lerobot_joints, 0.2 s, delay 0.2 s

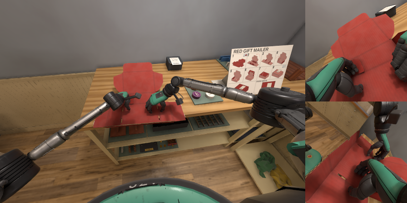R joints 63 40 -83 80 103 -53 -62, 478 -95 17, 1 0 -100, 4 100 0, 47, tips 17 17 124, 21 78 125, 4 80 125, -12 83 122, -27 85 109. L joints 39 29 -59 94 13 -62 65, 540 65 27, 12 -14 -98, -99 -6 -11, 39, tips 15 -20 125, 21 -74 125, 4 -73 126, -12 -74 122, -28 -76 110. Torso joints 370. Base. Head -9 47. Camera 86 -12 547, 66 -10 -75, -15 -99 0
{"right_j1.pos": 63.3, "right_j2.pos": 39.8, "right_j3.pos": -82.9, "right_j4.pos": 79.8, "right_j5.pos": 103.3, "right_j6.pos": -52.8, "right_j7.pos": -61.9, "right_grip.pos": 49, "right_thumb_x.pos": 17.2, "right_thumb_y.pos": 16.7, "right_thumb_z.pos": 124.0, "right_index_x.pos": 20.7, "right_index_y.pos": 77.9, "right_index_z.pos": 124.6, "right_middle_x.pos": 4.3, "right_middle_y.pos": 79.5, "right_middle_z.pos": 124.7, "right_ring_x.pos": -12.3, "right_ring_y.pos": 82.7, "right_ring_z.pos": 121.5, "right_little_x.pos": -27.5, "right_little_y.pos": 85.0, "right_little_z.pos": 109.1, "left_j1.pos": 39.1, "left_j2.pos": 29.4, "left_j3.pos": -58.7, "left_j4.pos": 94.2, "left_j5.pos": 12.8, "left_j6.pos": -62.2, "left_j7.pos": 64.7, "left_grip.pos": 40, "left_thumb_x.pos": 14.8, "left_thumb_y.pos": -20.0, "left_thumb_z.pos": 124.5, "left_index_x.pos": 20.7, "left_index_y.pos": -74.0, "left_index_z.pos": 125.3, "left_middle_x.pos": 4.0, "left_middle_y.pos": -73.3, "left_middle_z.pos": 125.6, "left_ring_x.pos": -12.5, "left_ring_y.pos": -74.4, "left_ring_z.pos": 122.0, "left_little_x.pos": -27.9, "left_little_y.pos": -75.8, "left_little_z.pos": 109.5, "t1.pos": 370.2, "forward.pos": 0.0, "left.pos": 0.0, "turn_left.pos": 0.0, "pan.pos": -8.6, "tilt.pos": 47.0}

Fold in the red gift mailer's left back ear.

{"right_j1.pos": 62.5, "right_j2.pos": 39.0, "right_j3.pos": -83.6, "right_j4.pos": 78.1, "right_j5.pos": 103.0, "right_j6.pos": -52.7, "right_j7.pos": -63.0, "right_grip.pos": 56, "right_thumb_x.pos": 15.3, "right_thumb_y.pos": 13.3, "right_thumb_z.pos": 124.3, "right_index_x.pos": 21.2, "right_index_y.pos": 81.8, "right_index_z.pos": 125.4, "right_middle_x.pos": 4.4, "right_middle_y.pos": 81.0, "right_middle_z.pos": 125.6, "right_ring_x.pos": -12.3, "right_ring_y.pos": 83.0, "right_ring_z.pos": 121.5, "right_little_x.pos": -27.6, "right_little_y.pos": 84.7, "right_little_z.pos": 109.1, "left_j1.pos": 38.2, "left_j2.pos": 45.4, "left_j3.pos": -58.7, "left_j4.pos": 107.5, "left_j5.pos": 26.1, "left_j6.pos": -55.0, "left_j7.pos": 54.1, "left_grip.pos": 40, "left_thumb_x.pos": 15.6, "left_thumb_y.pos": -20.6, "left_thumb_z.pos": 124.0, "left_index_x.pos": 20.6, "left_index_y.pos": -73.6, "left_index_z.pos": 125.4, "left_middle_x.pos": 4.1, "left_middle_y.pos": -73.8, "left_middle_z.pos": 125.9, "left_ring_x.pos": -12.5, "left_ring_y.pos": -74.9, "left_ring_z.pos": 121.9, "left_little_x.pos": -27.9, "left_little_y.pos": -75.7, "left_little_z.pos": 109.5, "t1.pos": 369.7, "forward.pos": 0.0, "left.pos": 0.0, "turn_left.pos": 0.0, "pan.pos": -8.7, "tilt.pos": 47.0}
